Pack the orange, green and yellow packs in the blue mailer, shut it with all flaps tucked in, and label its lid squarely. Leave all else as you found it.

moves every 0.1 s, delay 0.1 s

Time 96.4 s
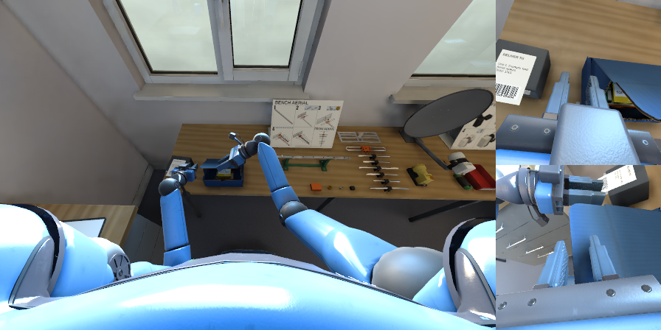C556 R467662355417552480499535594033e541639292 L431675370508566575600497492026e448653251

L523499542473500501540
L533508541475499501500
L536514537476498502540
L535518532478498503532
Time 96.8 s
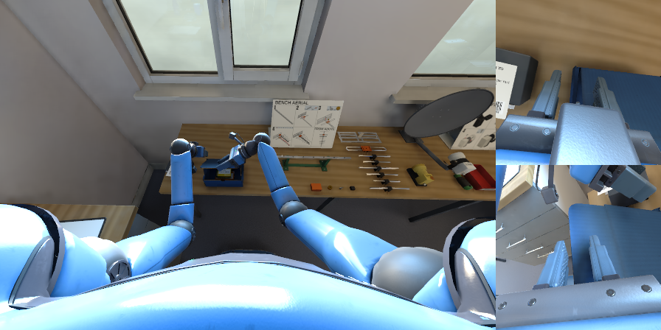C556 R467662355417552480499535594033e541638292 L443678388506589545600496496062e446645284

L532519528481498503500
L528521521484498502500
L523524514487499501500
L520527509488499501500
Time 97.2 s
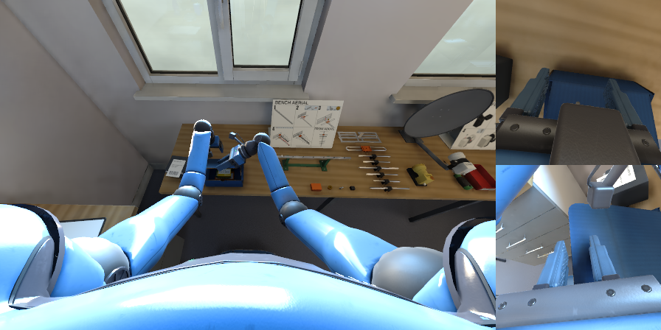C556 R467662355417552480499535594033e541638292 L455688398502598520600498499080e452630306

L516528504491499502500
L509528499495500501500
L504526495498500500500
L501519495
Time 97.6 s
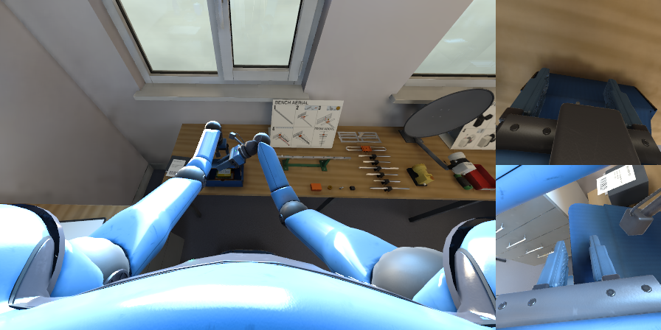C556 R467662355417552480499535594033e541638292 L460700399500599511600500500080e454621315

L500512495500500500500
L500505495
L500501494
L500500493
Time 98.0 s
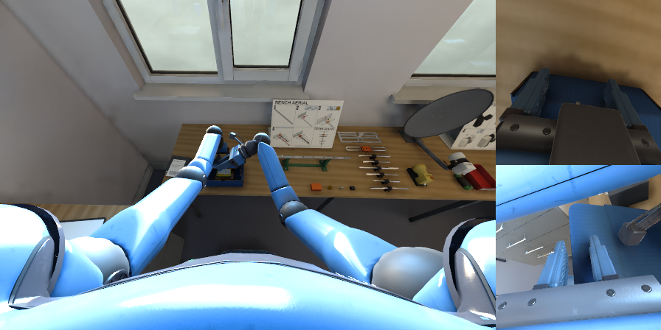C556 R467662355417552480499535594033e541638292 L460703397500599511600500500080e455623314

L500499495
L500500497
hold
hold
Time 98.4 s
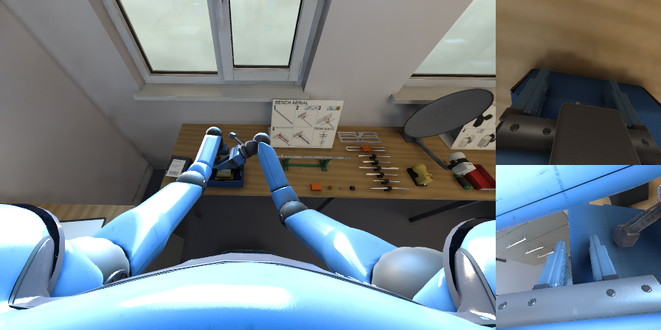C556 R467662355417552480499535594033e541638292 L460703395500599511600500500080e455625312

hold
hold
hold
L499500500
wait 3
R500506495505501500500
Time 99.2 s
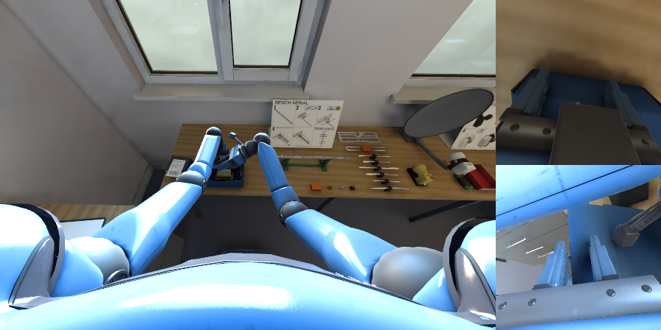C556 R467662355417552480499535594033e541638292 L460703395500599511600500500080e454625312

R499512492510501500500
R499514491513500500500
R500513494515500499500
R501511496516500499500
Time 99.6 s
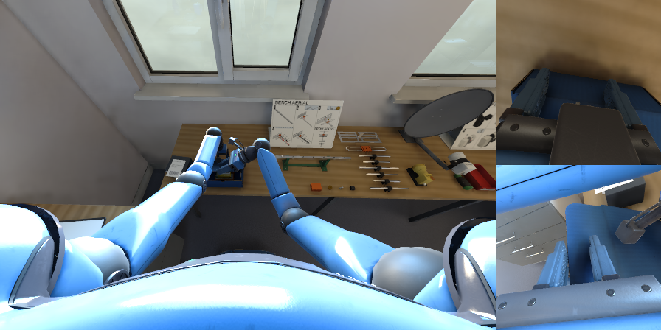C556 R467667353417554489500520598033e543643283 L460703396500599511600500500080e454625312

R501509500517500500500
R500508502518500500500
R500507503519501499500
R500508503519501499500
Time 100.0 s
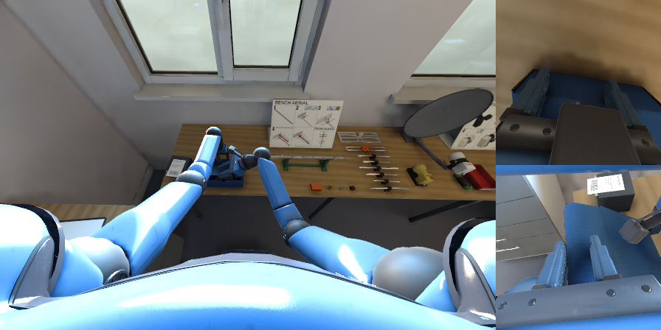C556 R467670352417555502499494600034e545647275 L460703396500599511600500500080e454624313

R500509503519501500500
R500510504519501500500
R500509505519501500500
R500509505519501500500
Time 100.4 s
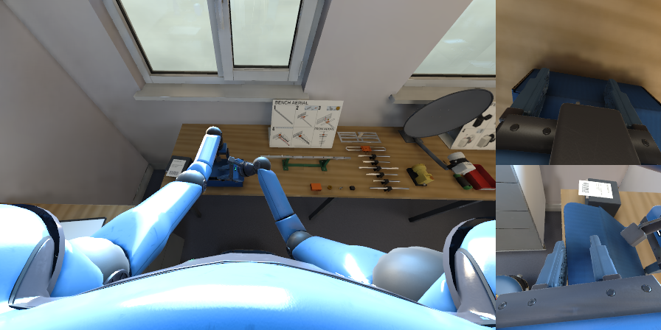C556 R467673351417553518500467595034e548650267 L460703397500599512600500501079e454624313

R500509505519501500500
R500510505519500499500
R500510505519500499500
R500510505519501500500
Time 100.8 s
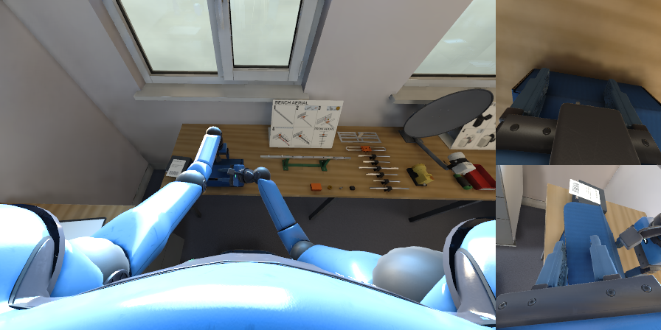C556 R467676352417545532499442581034e550652261 L460703397500599511600500501079e454624313

R500510504518501500500
R500510505518500500500
R500510506518500499500
R500509506517501499500
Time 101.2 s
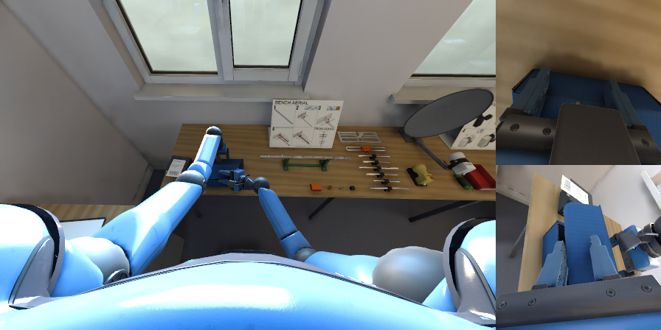C556 R467680353416533543500421562034e552652256 L460703396500599511600500501079e454624313

R500509506517501499500
R500509506517501499500
R500509507517500500500
R500508508518500500500
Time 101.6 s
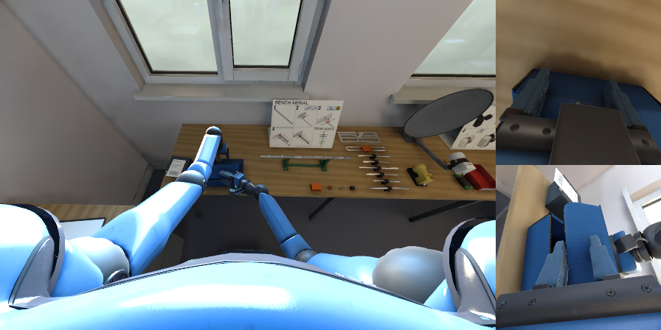C556 R466683355416521551500407538034e551652256 L460703396500599511600500501079e454625313

R500508508518501499511
R500508508517501499500
R500508508516500499500
R501508507511501499500
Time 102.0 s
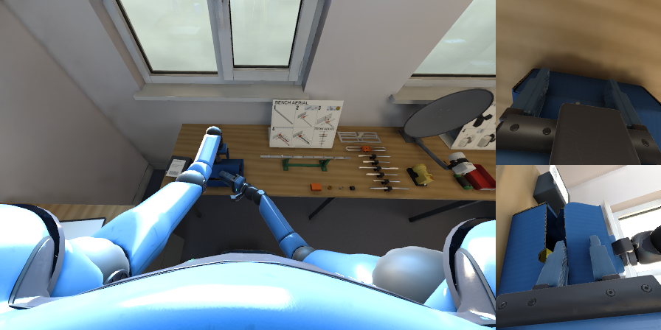C556 R467686357416506555501401511036e549651261 L460703396500599511600500501079e454625312

R500506506
R500505503494500500500
R500503501486500500500
R500502499483501500500
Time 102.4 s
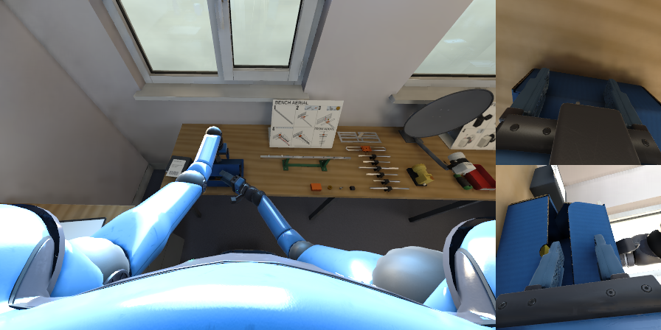C556 R467688358416505554500400510045e549651261 L460703396500599511600500501079e454625312

R500501499482501500500
R501502498481500501503
R501501498481500501507
R500502498481501500500
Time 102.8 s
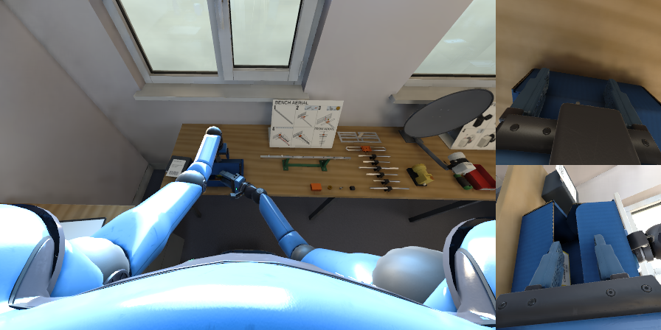C556 R467689357416519551500407536044e550652259 L460703396500599511600500501079e454624312

R500502498481501500510
R500503498480500501500
R500503499481500501500
R501504499484501500500
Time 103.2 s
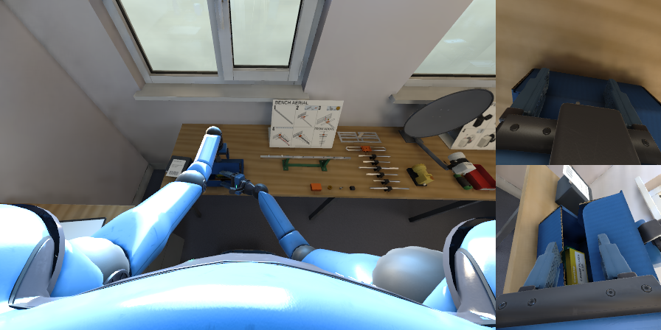C556 R467690355416533544500420560055e550652260 L460703396500599511600500501079e454624313

R501504499487501500500
R500503499492500500500
hold
hold
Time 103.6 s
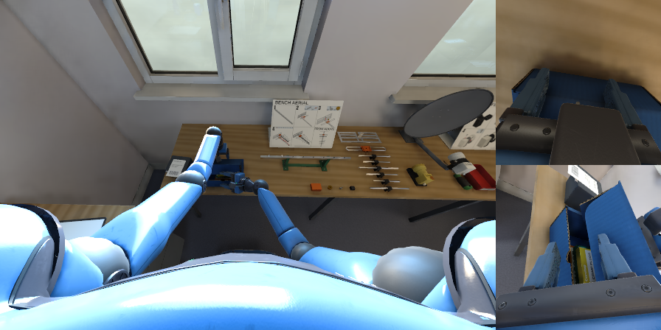C556 R467691354417539539500430571055e550651261 L460703396500599511600500501079e454625312

hold
L501492498
L501483498
L500479492
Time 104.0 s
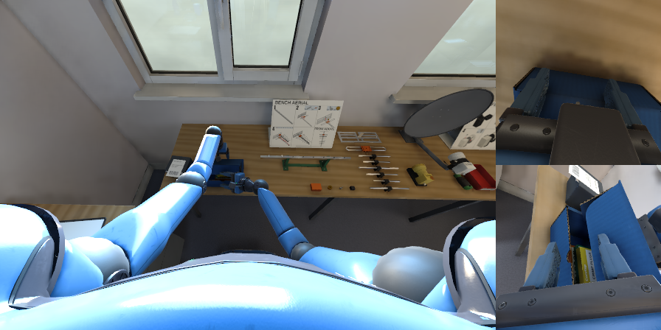C556 R467691354417539539500430571054e550651261 L460699396500599511600500500080e454626311

L499480484
R500500501499501500500 L499478476499500500500
L499475472
L500475471
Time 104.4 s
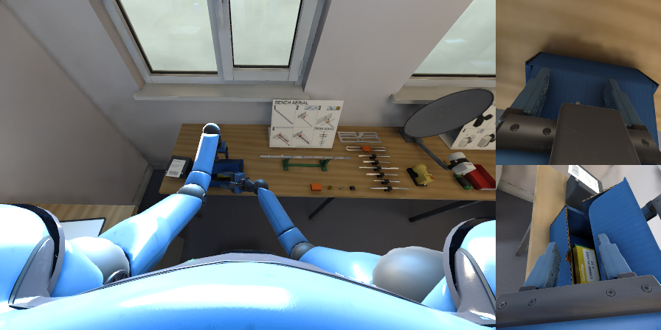C556 R467691355417539539500430572054e550651261 L460689387500599511600500501080e454635301

R500500501 L500477473
L500482478
L500489483
R500499500 L499501485
